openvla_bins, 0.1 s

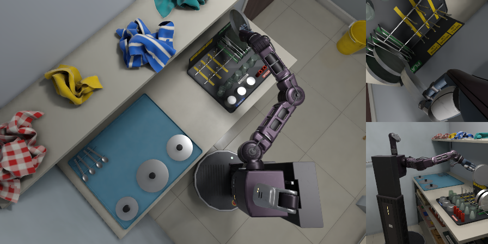R 338 -472 1089, 38 -80 46, -79 -2 61, 0, tips 15 38 102, 18 46 106, 3 45 105, -10 47 103, -23 51 91. Base. Camera 1290, 0 -21 -98

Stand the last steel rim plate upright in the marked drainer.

126 133 140 128 128 128 0 128 128 128 128 128 128 128 128 128 128 128 128 128 128 128 128 128 128
